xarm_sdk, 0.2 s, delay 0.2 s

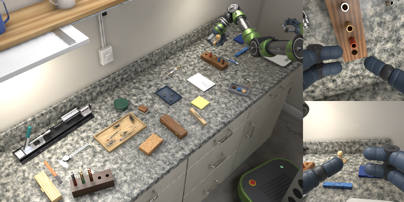R 575 -218 246, 93 38 0, 38 -93 0, 25, tips 0 -21 129, 12 20 130, -12 20 130. L 728 153 117, 2 16 -99, 6 99 16, 26, tips 0 22 130, 12 -21 131, -12 -21 131. Base. Camera -514 1256 1206, 63 -34 -70, -47 -88 -1
right.set_servo_cartesian([575.2, -218.4, 245.6, 128.5, -89.8, 73.7])
right.set_gripper_position(167)
right.move_thumb(0.0, -21.5, 129.3)
right.move_index(11.5, 20.5, 130.4)
right.move_middle(-11.5, 20.5, 130.4)
left.set_servo_cartesian([727.7, 153.3, 117.0, 170.8, 0.7, 176.6])
left.set_gripper_position(175)
left.move_thumb(0.0, 21.9, 129.6)
left.move_index(11.5, -21.2, 130.5)
left.move_middle(-11.5, -21.2, 130.5)
base.move(0.0, 0.0, 0.0)

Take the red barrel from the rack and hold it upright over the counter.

right.set_servo_cartesian([575.0, -217.8, 245.8, 146.2, -89.8, 56.1])
right.set_gripper_position(170)
right.move_thumb(0.0, -21.4, 129.5)
right.move_index(11.5, 20.8, 130.5)
right.move_middle(-11.5, 20.8, 130.5)
left.set_servo_cartesian([730.3, 167.4, 101.1, 179.9, 0.0, 177.0])
left.set_gripper_position(177)
left.move_thumb(0.0, 22.1, 129.7)
left.move_index(11.5, -21.2, 130.9)
left.move_middle(-11.5, -21.2, 130.9)
base.move(0.1, 0.0, 0.0)
